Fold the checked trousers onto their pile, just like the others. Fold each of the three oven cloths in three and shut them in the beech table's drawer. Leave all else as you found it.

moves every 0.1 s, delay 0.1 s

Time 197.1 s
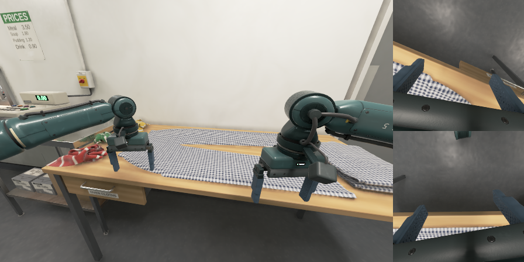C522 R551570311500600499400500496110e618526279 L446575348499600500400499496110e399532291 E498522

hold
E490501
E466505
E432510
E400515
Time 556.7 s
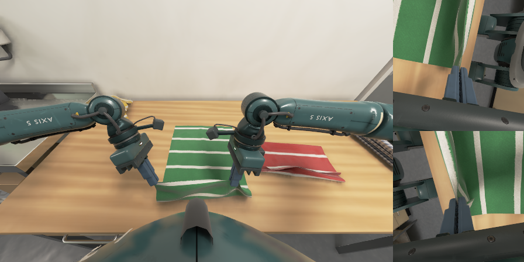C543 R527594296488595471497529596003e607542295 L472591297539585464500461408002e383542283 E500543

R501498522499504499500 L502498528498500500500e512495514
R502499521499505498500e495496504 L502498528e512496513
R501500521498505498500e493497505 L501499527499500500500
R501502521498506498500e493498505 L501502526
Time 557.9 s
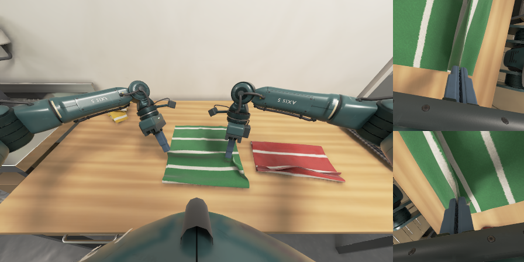C543 R530601323489593464531537588003e598544301 L475599330539581457500453412002e401546299 E500543

R502518518497510496500 L503520519
R500519516498507497500 L500522516499500500500
R497519514 L498521514
R496517510500501500500 L497518511
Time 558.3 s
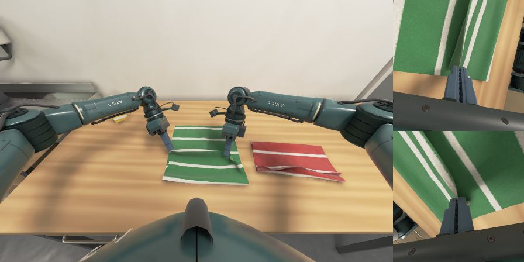C543 R530609330489592463542538582003e594547303 L475607338539580455500451413002e409551303 E500543

R496512507500501500500 L497513507
R498506503 L498507503
hold
hold
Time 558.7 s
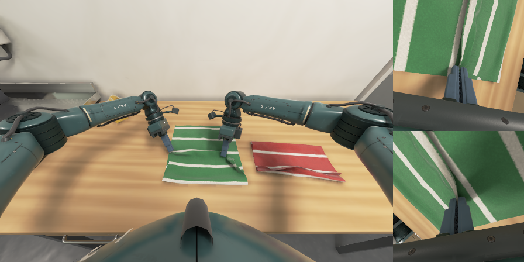C543 R529613333489592463543538582003e590549305 L474612340539580455500451413002e412554304 E500543

R500500500
hold
R500499501500500500519 L500499501500500500520
R500498503 L500498503
R500497505 L500497505
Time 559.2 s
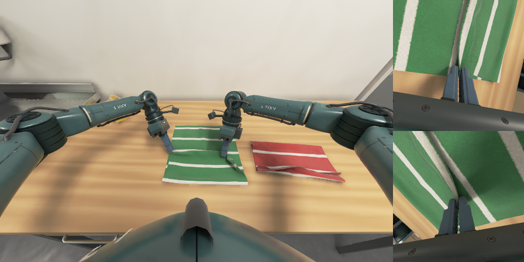C543 R529613333489592463543538582010e590549305 L474612341539580455500452413009e412553304 E500543

R500497506 L500497506
R500498507 L500498507
R500499508 L501499508
R500499509 L500499509
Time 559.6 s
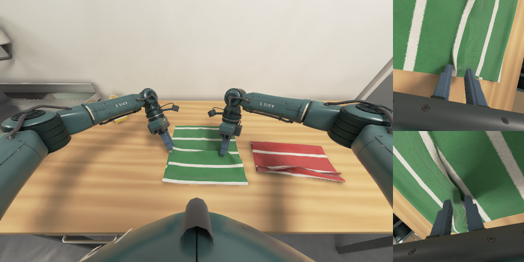C543 R529612336489592463543538582022e589549305 L474611343539580455500451413022e414553305 E500543

R500499510 L500499511
R500496511 L500496511
R500491510 L500491511
R500489508 L500489508
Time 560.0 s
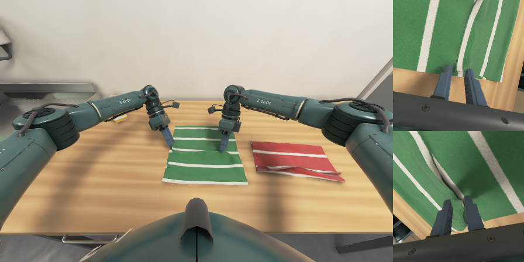C543 R529610340489592463543538582022e586549307 L474609348539580455500451413022e418553307 E500543

R500493504 L500493504
hold
hold
hold
R502498501502498500513 L500499502503500502513
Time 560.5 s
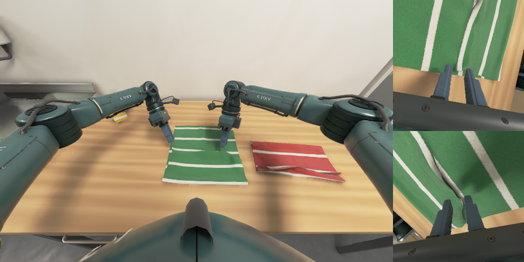C543 R529608342489592463543538582022e585547307 L474607349539580455500451413022e420551308 E500543

R504495503505496500500 L501496505506501503500
R506492505508494500500 L502493508509503504500
R507491506509493500500 L502493511511504505500
R507490507510492500500 L502492512512504506500
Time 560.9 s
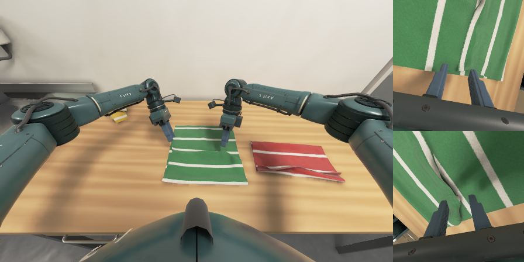C543 R531606343491594468539533586035e587545307 L475605351535585461500458409035e420549308 E500543

R507490506510492500500 L502492512513504506500
R507490506510492500500 L502491512513504506500
R507490507510492500500 L501491512512504506500e501483501
R506492505508494500500 L501493509509504504500
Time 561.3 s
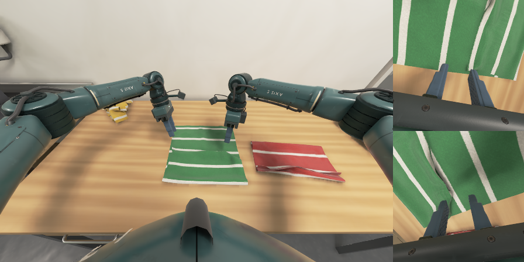C543 R534602346494598482528519594035e591542305 L475602357525594476497476403035e420544308 E500543

R504495504505496500500 L501496506506503503500
R502497502 L501498503504501501500
hold
R500500500500500500500
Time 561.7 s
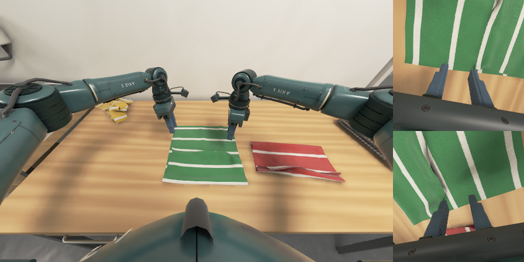C543 R535600347495599490521511597035e594540304 L476600359520597485494486401035e420540308 E500543

hold
hold
hold
R501501493500504499495
R503502487500508499500
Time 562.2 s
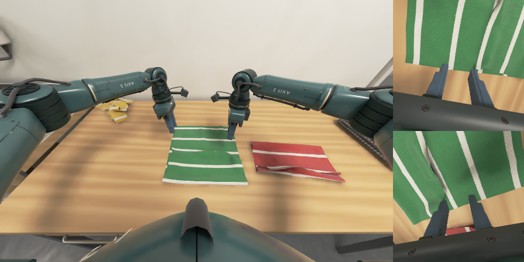C543 R535600347495599490522511597034e594540304 L476600360520597485494486401035e420540308 E500543

R504504482500512500500
R504507479499515500500
R503510479499517499500
R503511482499517499500e511500493
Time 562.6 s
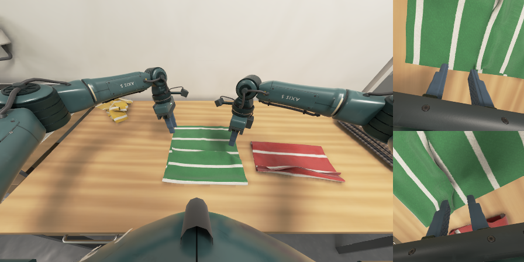C543 R537602339494599490540511591030e599541301 L476600360520597485494486401035e420540308 E500543

R502512487499515500500
R501513491499513500500
R499518492499510499500
R498520494500507499500
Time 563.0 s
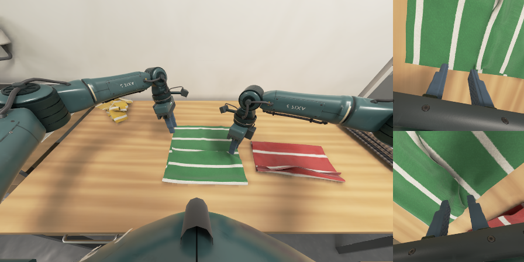C543 R538607334493599491558512580030e603542298 L476599359520597485494486401035e420540308 E500543

R498517496500505500500
R499512498500503500500
R499507499
R499503500
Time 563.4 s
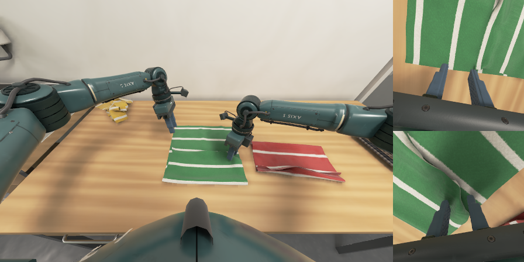C543 R537614332493599491564512576030e603545298 L476599359520597485494486401035e420540308 E500543

hold
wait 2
R500501500500500500496
R499501499500500500491
R499501498
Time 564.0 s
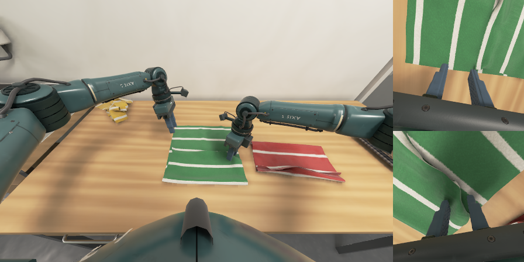C543 R537614332493599491564511576027e603545298 L476599359520597485494486401035e420540308 E500543

R499500498500500500495
R499500499
R499500499500500500492
R499500499500500500492
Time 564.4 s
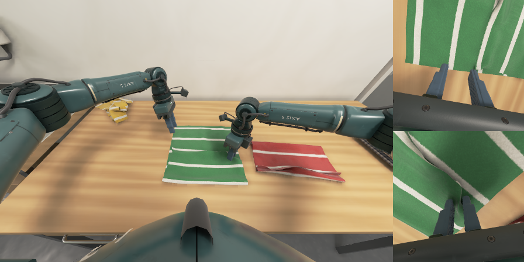C543 R536615331493599491564511576016e603546298 L476599359520597485494486401035e420540308 E500543

R499500498
R499500499500500500495
hold
hold
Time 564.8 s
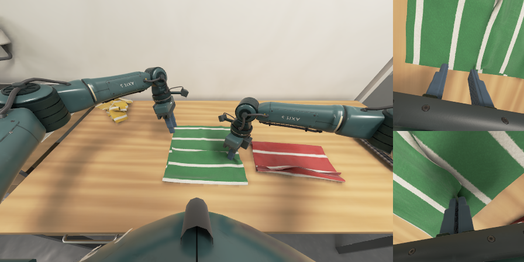C543 R536615331493599491564511576002e603546298 L476599360520597485494486401035e420540308 E500543

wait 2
R499496499501500499500
R499492498502500498500
R499488498503500498500
R499486497503500497500
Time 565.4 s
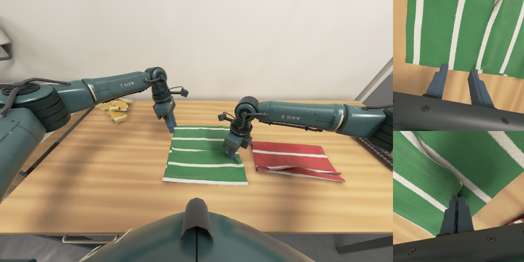C543 R535613331494600493564509576002e603545298 L476599359520597485494486401035e420540308 E500543

R499485497504501497500
R498485497504500497500
R499488497503500497500
R499492498502500498500
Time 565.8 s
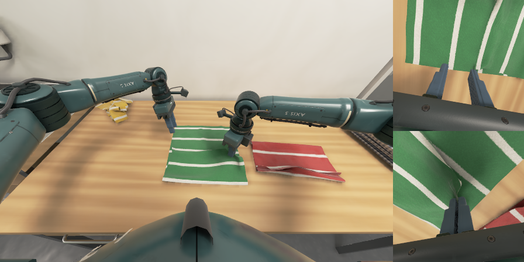C543 R535607329498600498564503577002e603541298 L476599359520597485494486401035e420540308 E500543

R500496499
hold
hold
hold
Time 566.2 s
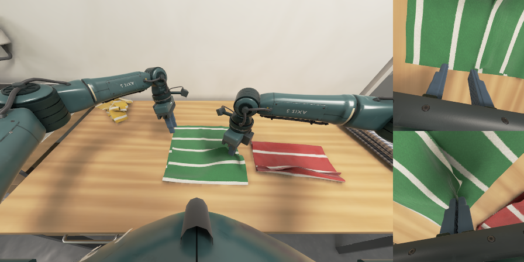C543 R535604329500600500564500577002e602540299 L476599359520597485494486401035e420540308 E500543

R500500500503500497500
R499500500507500495500
R499500500510500492500
R500500500512500490500
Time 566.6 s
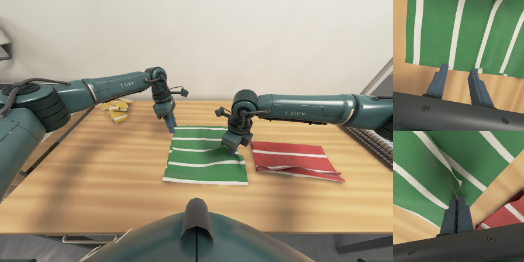C543 R535604329505600506564492576002e601539299 L476599359520597485494486401035e420540308 E500543

R500499499513500489500
R499499499513500489500
R500499499513501489500
R500499499512501490500
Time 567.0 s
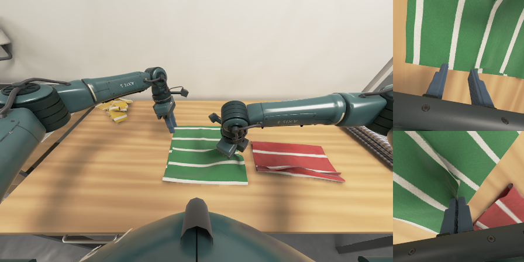C543 R535604329521595525561468573002e596537302 L476599360520597485494486401035e420540308 E500543

R500498499513500489500
R499498499513500489500e477494510
R499498499513500489500
R499498499512500489500
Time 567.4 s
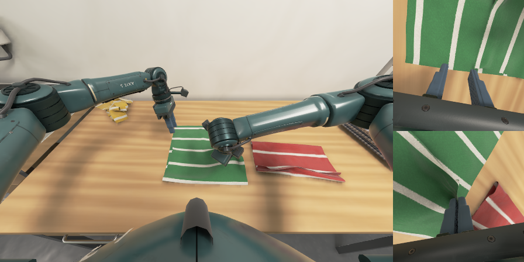C543 R534603328535584542554446564002e588535306 L476600359520597485494486401035e420540308 E500543

R499498499510500491500e478498507
R499499499507500494500e484493505
hold
R500499500501500499500
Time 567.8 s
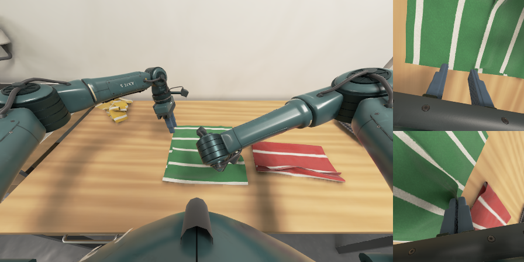C543 R534603328544573552547432556002e579533309 L476600359520597485494486401035e420540308 E500543

hold
R500500500
L501500500499499500495
R501500499500500502500 L505501499497497500500
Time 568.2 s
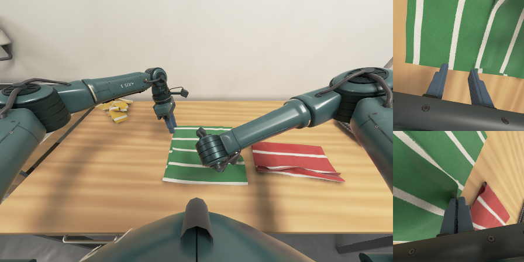C543 R534603328544573552547432556002e578533309 L476600360520597485494486401033e420540308 E500543

R501500499500499504500 L510502497495493500500
R501499499500498506500 L515502495493489500500
R501498498500498508500 L519502494491487500500
R502498497499498509500 L521502494490486499500
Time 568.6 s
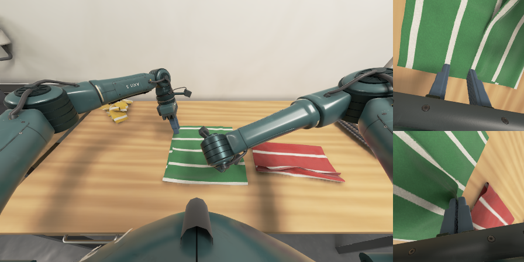C543 R535603327538576553550435557002e581533308 L481601358522595479506477403030e423541309 E500543

R502499498499497509500 L522502494490485499500
R501499498499497508500 L521503494490485499500
R501498498500497508500 L521503494490485499500
R501498498500498509500 L522502494490485499500
